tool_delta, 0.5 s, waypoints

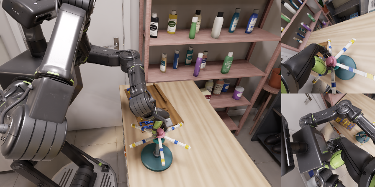R -247 231 540, -82 57 12, 51 60 62, 49, tips 15 15 124, 21 79 125, 4 79 125, -12 80 122, -27 82 110. L 92 571 517, 0 100 0, -68 0 -73, 39, tips 15 -20 124, 24 -74 125, 7 -73 125, -10 -40 66, -22 -40 59. Base. Camera 759, 1 59 81, 100 -2 0

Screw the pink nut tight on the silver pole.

R501500500500500500501t500500500i500500500m500500500r500500500l500500500 L499501501500499464499t500500500i500500500m500500500r500500500l500500500 B500500500
